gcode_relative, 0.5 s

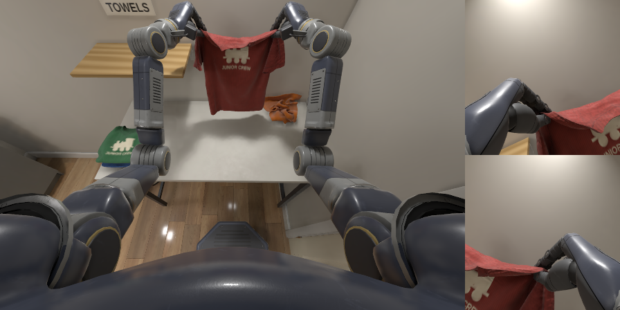R 734 -145 446, 65 37 -67, 71 3 70, 0, tips 15 38 125, 21 50 125, 7 48 126, -13 47 122, -28 49 109. L 735 103 447, 63 -41 -66, -71 5 -70, 0, tips 14 -41 125, 22 -51 126, 5 -51 126, -13 -47 121, -28 -49 109. Base. Head 0 60. Camera 102 0 695, 50 0 -87, 0 -100 0

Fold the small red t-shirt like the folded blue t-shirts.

T1 G91 G1 X56.9 Y-0.8 Z-1.9 A0.0 B-0.4 C0.9 S0.0
T2 G91 G1 X56.4 Y-0.5 Z-2.2 A0.6 B0.0 C1.0 S0.0
